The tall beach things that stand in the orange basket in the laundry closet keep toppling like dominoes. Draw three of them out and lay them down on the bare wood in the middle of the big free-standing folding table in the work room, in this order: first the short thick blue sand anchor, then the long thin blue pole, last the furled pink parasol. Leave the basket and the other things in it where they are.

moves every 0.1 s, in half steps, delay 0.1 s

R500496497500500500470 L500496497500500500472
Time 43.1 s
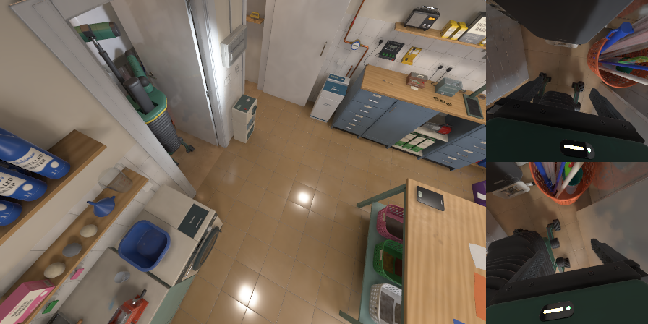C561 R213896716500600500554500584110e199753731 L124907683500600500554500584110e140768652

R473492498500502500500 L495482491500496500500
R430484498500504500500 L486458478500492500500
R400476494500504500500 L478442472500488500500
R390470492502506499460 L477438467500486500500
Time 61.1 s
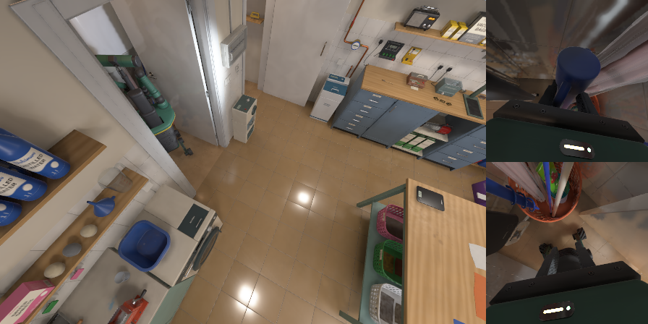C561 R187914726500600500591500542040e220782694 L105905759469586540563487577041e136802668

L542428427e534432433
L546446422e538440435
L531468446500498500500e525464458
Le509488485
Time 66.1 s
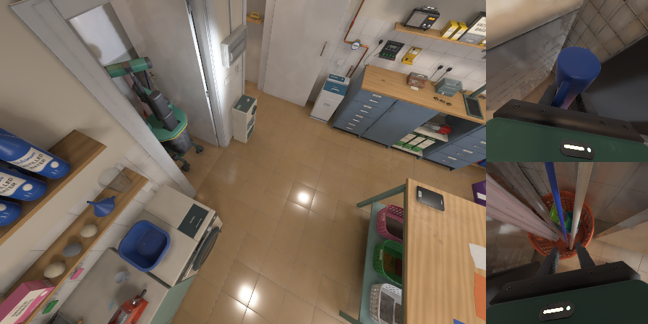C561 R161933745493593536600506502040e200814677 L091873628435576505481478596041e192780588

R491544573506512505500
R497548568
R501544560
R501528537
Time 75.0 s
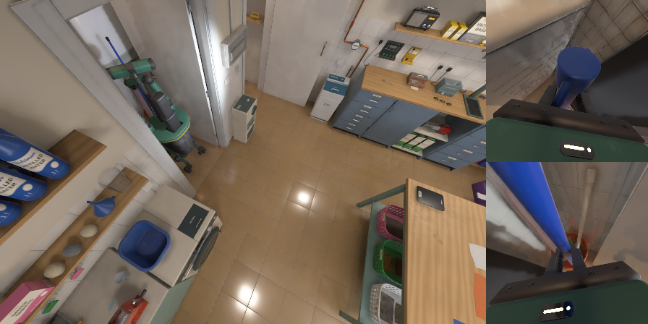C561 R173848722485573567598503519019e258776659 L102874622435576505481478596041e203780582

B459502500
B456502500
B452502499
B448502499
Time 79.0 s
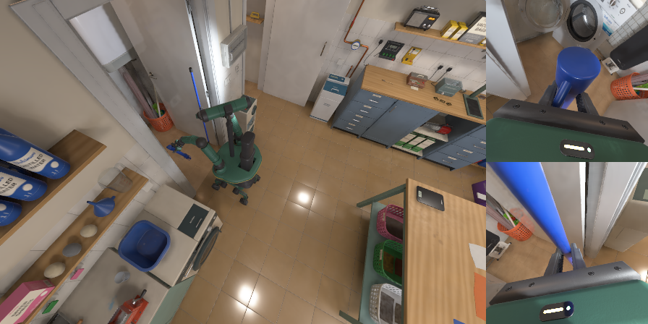C561 R390848597486573567599503517019e473776532 L317873498435576506483478596041e417781456

hold
B498500498
B495499491
B491497481
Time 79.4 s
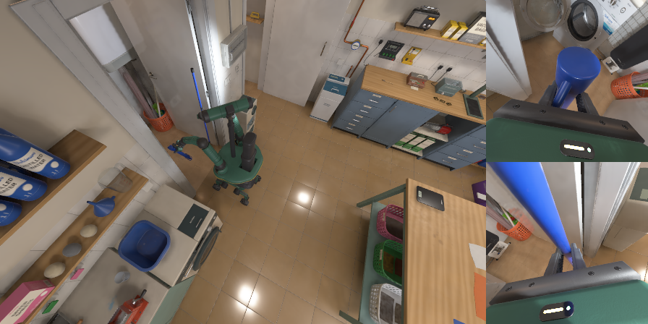C561 R392848597486573567599503517019e475776532 L318874498435576506484478596041e418780456

B486495472
B482494463
B477493455
B474493447
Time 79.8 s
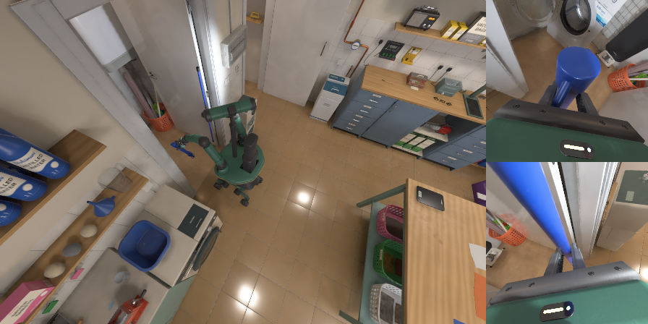C561 R408848602492573568600503508019e485776531 L326874510436576512492478597041e422780460

B470492440
B467491434
B464490429
B462490425
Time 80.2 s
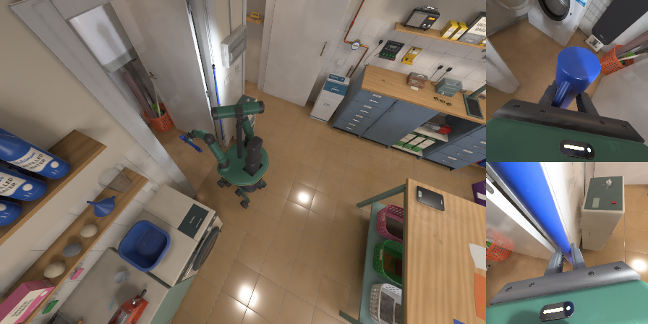C561 R444848610504573568600503491019e507776527 L347874534439576523509478597041e433780468

B461490422
B460490420
B459490419
B459489419
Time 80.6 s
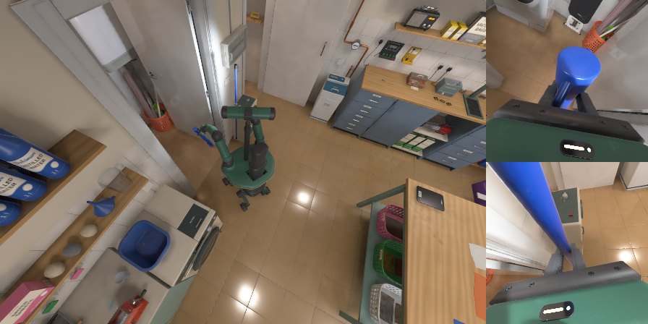C561 R493848611520573566595503468019e535776515 L381874560446576536531478592041e448780475

B461489421
B462490424
B464491427
B466491432
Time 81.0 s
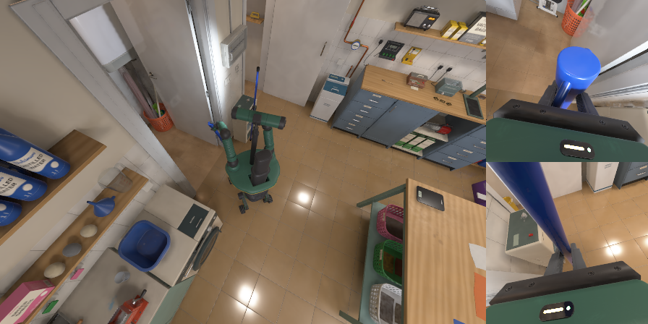C561 R542848600535573559584503446019e559776496 L421873577456576548553478582041e466780479

B469491438
B472492444
B476493451
B480494460
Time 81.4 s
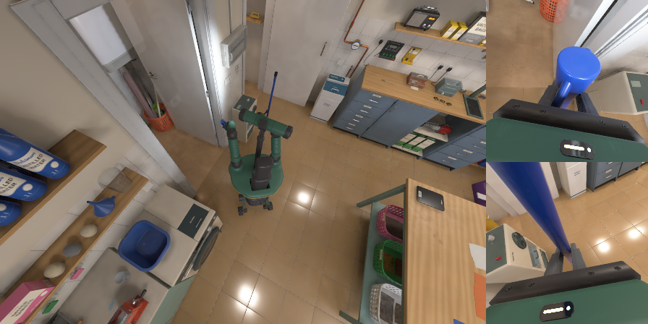C561 R581848581547573550571503429019e577776474 L458873584467576556569478569041e483781478

B484495468
B489497477
B493498487
B497499494
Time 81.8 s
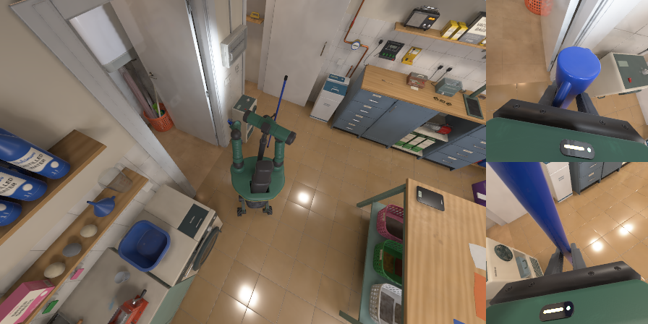C561 R596848571551573546565503424019e582776467 L473873584472576559574478563041e487781477

B499497493
B499493486
B498487476
B496482467
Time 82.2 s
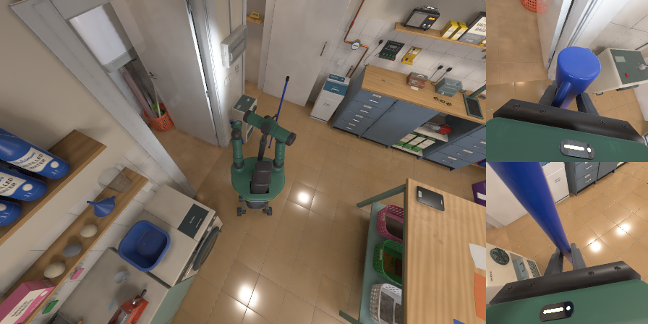C561 R600848568553573544562503422019e584776465 L478874585475576559576478561041e490781478

B494478458
B493474450
B492471443
B491468437
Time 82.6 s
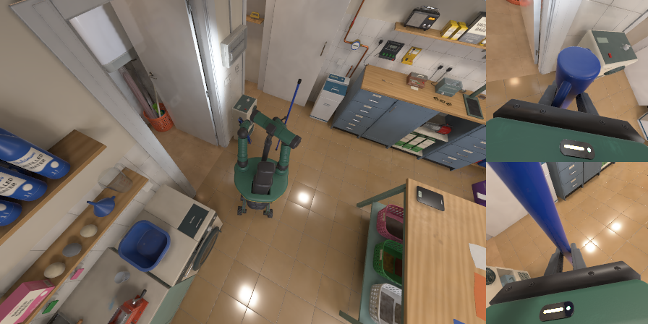C561 R626848557557573538552503415019e597776457 L507874589482576562583478551041e506780481

B490466431
B490463426
B489461423
B488460421
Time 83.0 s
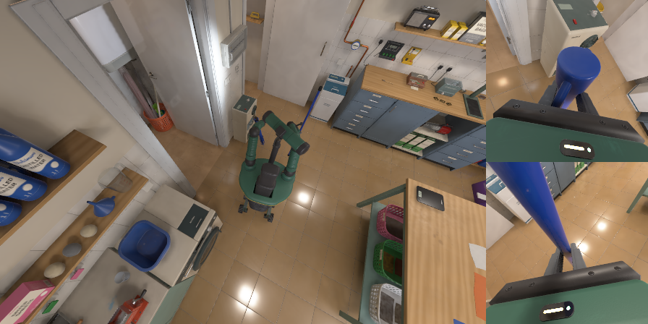C561 R666848533564573525534503406019e616776440 L556874588495576565592478533041e532780483

B488460419
R499494496500500500500 B488460419
B488460421
B488461423
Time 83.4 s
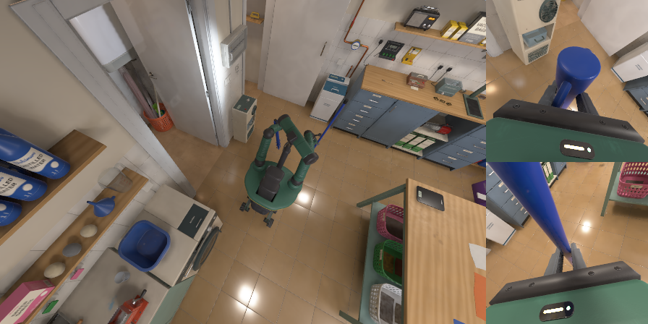C561 R704848494568573509510503401019e634776416 L611874574511576564597478510041e562780478

B489463426
B490465431
R494494499 B491468436
B492471443
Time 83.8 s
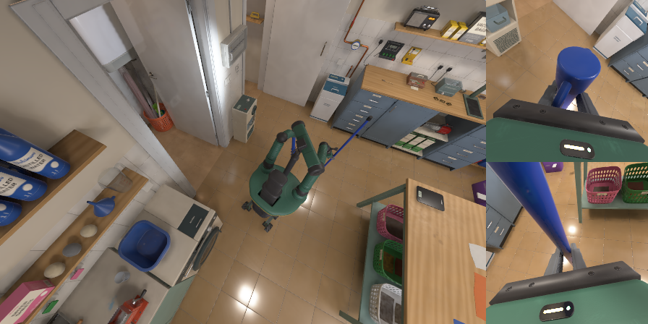C561 R731848450568573494487503401019e644776390 L658873549525576560597478488041e588780467

B493475450
B495479458
B496483466
B497487475
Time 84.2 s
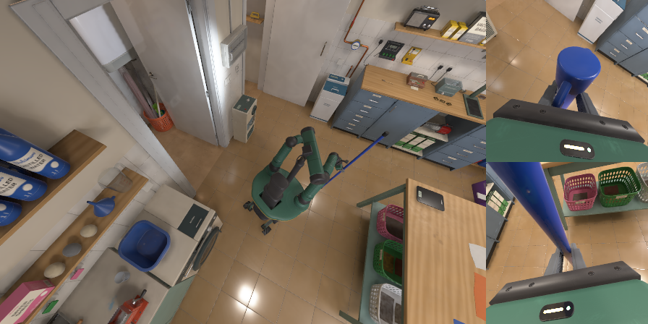C561 R743848414566573482471503404019e648776368 L688873524534576555593478471041e607780454

B498492485
B499497493
B502498494
B505496488
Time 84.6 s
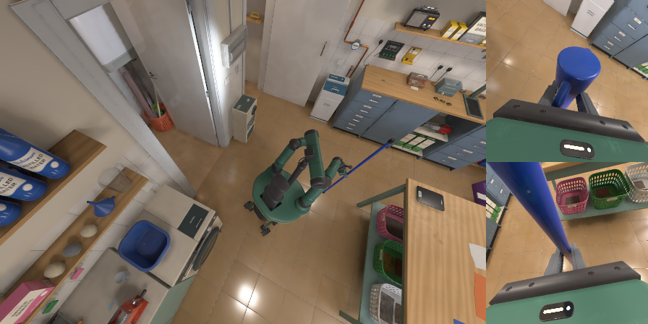C561 R745848405565573480467503406019e649776365 L695873517537576554592478468041e610780451

B508492479
B511489469
B515485460
B517483453
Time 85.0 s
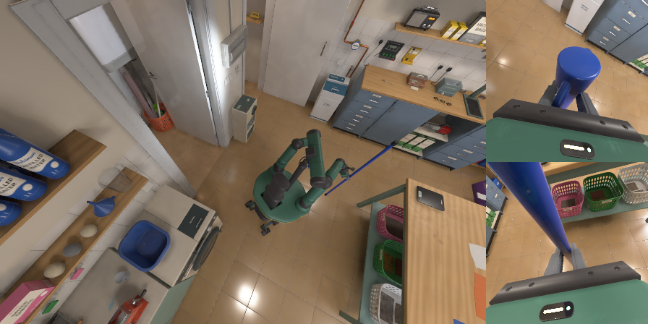C561 R750848396564573475461503408019e652776361 L707874511540576551590478462041e618780450

B519480446
B522478439
B524476433
B525474428
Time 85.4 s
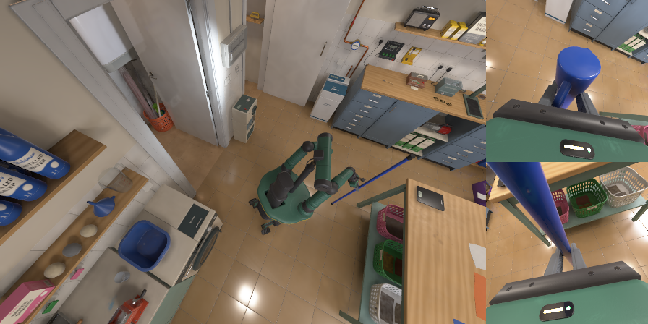C561 R762848367559573465447503415019e659776349 L738874488548576544583478448041e640780442

B526472424
B527471421
B528471419
B528471419
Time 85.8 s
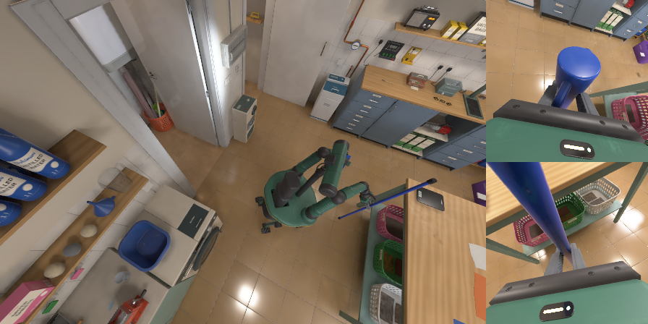C561 R771848319548573451427503432019e667776326 L779874442557576530566478429041e676780420

B528470420
B528471421
B527472423
B525473427
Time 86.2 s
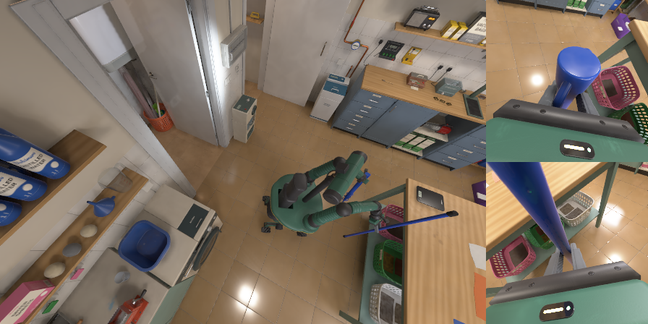C561 R768848279537573442414503449019e668776310 L802874398562576517550478416041e694780402

B523475432
B522478437
B520480444
B518482451
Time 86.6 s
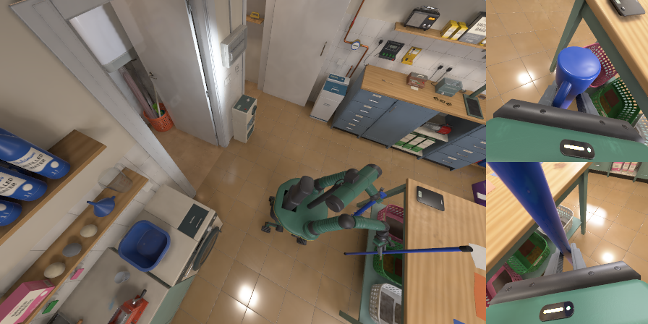C561 R757848241524573436405503468019e666776293 L815874350565576504531478407041e711780377

B515485459
B512489467
B508492476
B505495485
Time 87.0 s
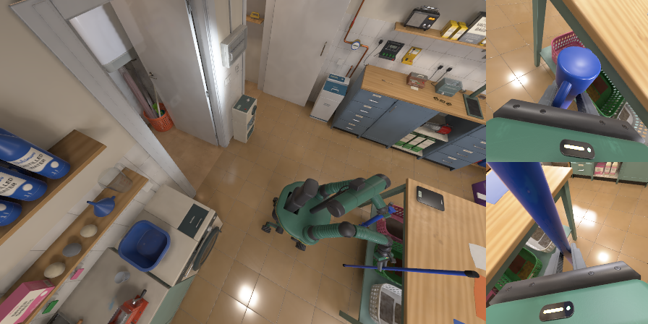C561 R747848219515573434402503481019e663776282 L819874319565576496519478404041e718780360

hold
hold
hold
hold
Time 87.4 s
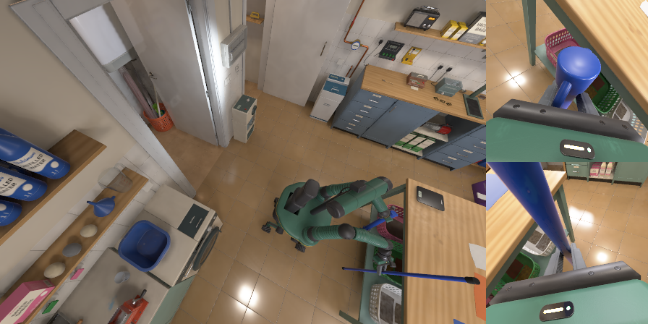C561 R744848215513573433401503484019e662776280 L819873313565576494516478404041e719780356

hold
hold
R484502505514504495500 L495456484493506501500
R471508512527506489500 L493416468487514500500
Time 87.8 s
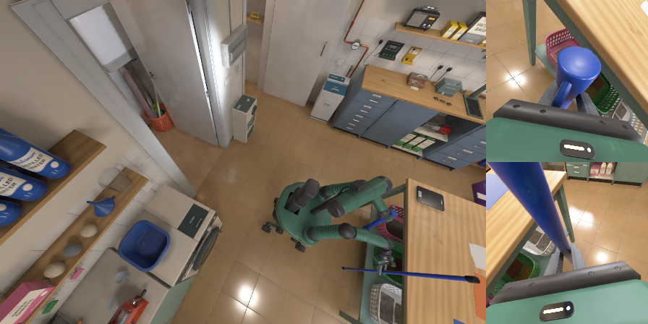C561 R744848215513573433401503484019e662776280 L819873314564576493516478404041e719780356

R463508514533508487500 L491392459484518499500
R463506514530510487500 L491392456484518499500
R467508513530510490500 L493394455483518501500
R471508512530510490500 L493394455482516499500
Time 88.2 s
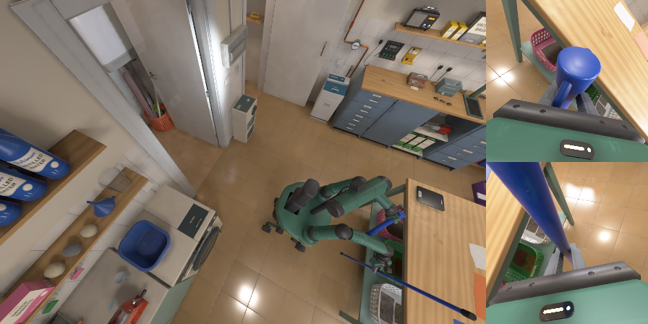C561 R738851218517587453402515492019e656775279 L817853305562575477505468405041e714778362

R475506514530510490500 L489394456480516500500
R478504517530512490500 L484394457480516500500
R481504517529512492500 L481396456478514502500
R485502517531512494500 L479396453476512501500
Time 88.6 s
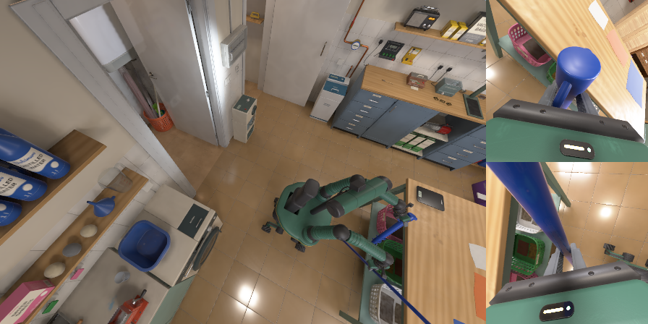C561 R733853222521594474403523504019e652774278 L815832296557572461494456411041e710776365

R488502517531512494500 L475398454474512502500
R492502519529512492500 L469398453472512504500
R493500521529512492500 L466400453474510505500
R495498519531512494500 L466400453472508506500
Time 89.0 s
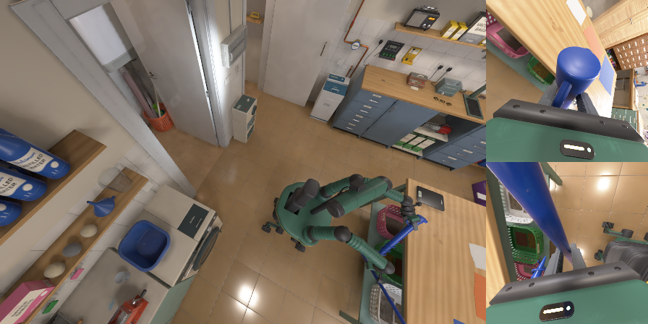C561 R731854225525597496405526518019e653775276 L809812286551565443489440421041e709776366

R495500519532512496500 L466402453472510506500
R496500518532512496500 L467408457474510505500
R497500520530512497500 L478438474482506503500
R500498520530510497500
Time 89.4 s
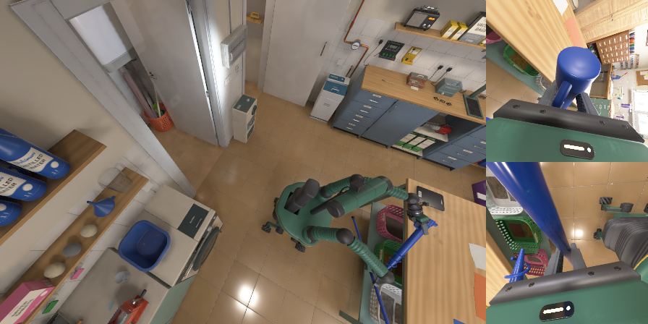C561 R731855229530594518408523532019e657776273 L803793277544556430487426434041e709776366

R500498520532508498500
R500498520533508497500
R502498519533508497500
R503498520532506498500
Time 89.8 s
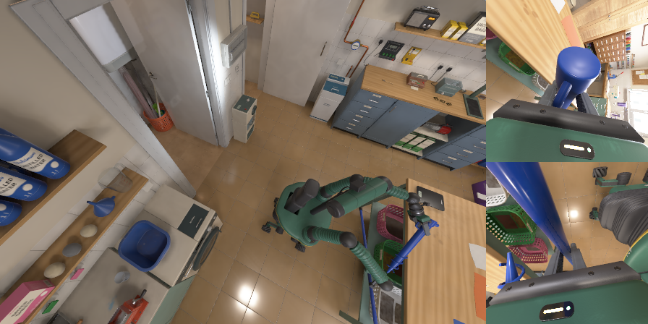C561 R732855233534585540411516542019e662778268 L803792276544555429487425435041e710776366

R505498519533504500500
R506498521533504500500 L498496501497500500500
R505498519534504499500
R503498518532504498500
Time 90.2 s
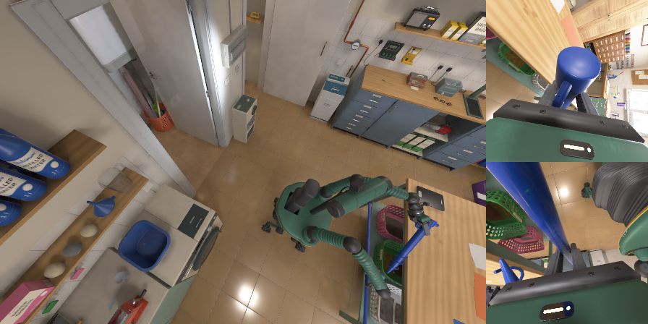C561 R733856238537570562412504548019e669783259 L803792276544554428487425435041e709776366

R501496512517504499500
hold
L496494505
hold
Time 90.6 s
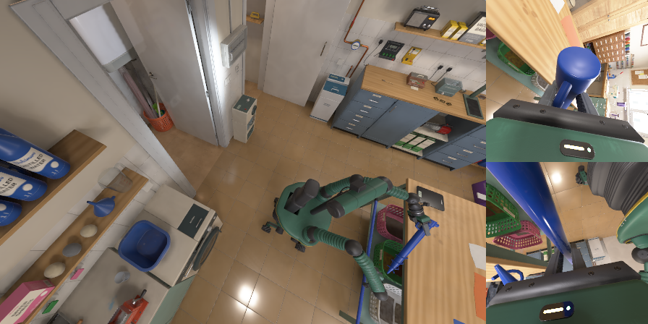C561 R734856239538565566413500550019e670784257 L803792276544554428487425435041e709776366

hold
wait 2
R497496502
hold
hold
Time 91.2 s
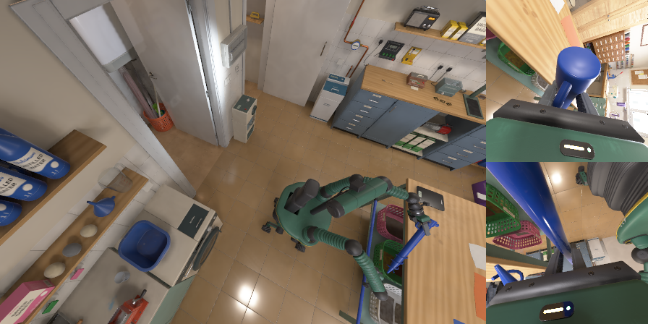C561 R733856239538565566413500550019e670784257 L803792276544554428487425435041e709776366

hold
B505501500
B512503500
B521504501
R504498502501500502500 B530506502
